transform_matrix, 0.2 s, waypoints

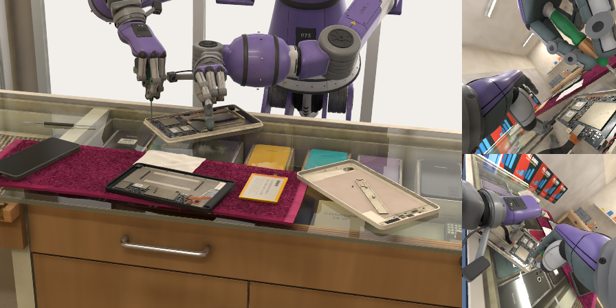R 600 -249 64, 14 3 -99, 71 69 12, 1, tips 16 39 124, 24 54 126, 6 55 125, -10 41 57. L 650 -118 46, 71 28 -64, -64 -11 -76, 45, tips 14 -7 123, 15 -90 124, 6 -44 74, -10 -40 66. Camera 1964 187 538, -90 -18 -39, -20 98 2
right matrix: -0.685 0.714 0.141 0.600 0.724 0.689 0.027 -0.249 -0.078 0.121 -0.990 0.064; gripper: 0.001; thumb: 0.016 0.039 0.124; index: 0.024 0.054 0.126; middle: 0.006 0.055 0.125; ring: -0.010 0.041 0.057
left matrix: 0.288 -0.641 0.711 0.650 -0.952 -0.114 0.283 -0.118 -0.101 -0.759 -0.644 0.046; gripper: 0.045; thumb: 0.014 -0.007 0.123; index: 0.015 -0.090 0.124; middle: 0.006 -0.044 0.074; ring: -0.010 -0.040 0.066

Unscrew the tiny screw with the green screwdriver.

right matrix: -0.979 0.178 0.099 0.600 0.189 0.975 0.116 -0.249 -0.076 0.132 -0.988 0.063; gripper: 0.000; thumb: 0.016 0.046 0.122; index: 0.022 0.048 0.124; middle: 0.006 0.053 0.124; ring: -0.010 0.044 0.056
left matrix: 0.289 -0.641 0.711 0.651 -0.952 -0.114 0.284 -0.118 -0.101 -0.759 -0.643 0.045; gripper: 0.047; thumb: 0.014 -0.005 0.122; ring: -0.010 -0.040 0.065
